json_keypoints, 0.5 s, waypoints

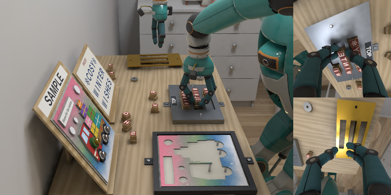R 469 -253 954, 1 0 -100, -1 -100 0, 20, tips 0 -19 146, 12 18 147, -12 18 147. L 430 96 887, -4 0 -100, 84 -55 -3, 16, tips 0 16 146, 12 -16 146, -12 -18 147. Base. Camera 759 965 1408, -17 -86 -49, -98 20 -1
{"right": {"points": [468.3, -253.3, 1073.7, 469.3, -233.0, 953.8, 468.8, -272.9, 953.7], "thumb": [0.0, -19.0, 145.8], "index": [11.5, 18.0, 146.6], "middle": [-11.5, 18.0, 146.5]}, "left": {"points": [434.6, 95.5, 1007.1, 445.2, 86.3, 886.6, 415.3, 105.9, 887.8], "thumb": [0.0, 16.2, 145.9], "index": [11.5, -15.8, 146.2], "middle": [-11.5, -17.5, 146.8]}, "base": [0.0, 0.0, 0.000]}

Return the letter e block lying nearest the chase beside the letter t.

{"right": {"points": [468.1, -253.1, 1073.6, 469.0, -232.3, 953.6, 468.6, -273.5, 953.5], "thumb": [0.0, -19.8, 146.1], "index": [11.5, 18.5, 147.3], "middle": [-11.5, 17.8, 146.5]}, "left": {"points": [436.0, 95.9, 1016.3, 447.4, 85.0, 895.7, 414.1, 106.8, 897.2], "thumb": [0.0, 18.4, 145.9], "index": [11.5, -16.9, 146.2], "middle": [-11.5, -17.8, 146.7]}, "base": [-0.3, 0.1, 0.000]}
